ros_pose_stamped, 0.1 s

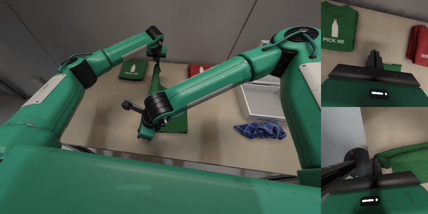R 328 118 985, 0 36 -93, 100 1 0, 2. L 819 125 985, 41 0 -91, 1 -100 0, 3. Base. Head 8 55. Camera 128 11 1474, 56 8 -82, 14 -99 0
right_pose: {position: {x: 0.3278, y: 0.1176, z: 0.9851}, orientation: {x: -0.693, y: -0.698, z: -0.130, w: 0.129}}
right_gripper: {position: 0.0024}
left_pose: {position: {x: 0.8188, y: 0.1249, z: 0.9846}, orientation: {x: 0.977, y: 0.003, z: 0.211, w: 0.000}}
left_gripper: {position: 0.0033}
base: {forward: 0.0000, left: 0.0000, turn_left: 0.000}
head: {pan: 0.139, tilt: 0.960}

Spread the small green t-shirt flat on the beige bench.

right_pose: {position: {x: 0.3273, y: 0.1353, z: 0.9687}, orientation: {x: -0.693, y: -0.696, z: -0.133, w: 0.135}}
right_gripper: {position: 0.0010}
left_pose: {position: {x: 0.8193, y: 0.1436, z: 0.9681}, orientation: {x: 0.980, y: 0.003, z: 0.200, w: -0.002}}
left_gripper: {position: 0.0000}
base: {forward: 0.0001, left: -0.0001, turn_left: 0.000}
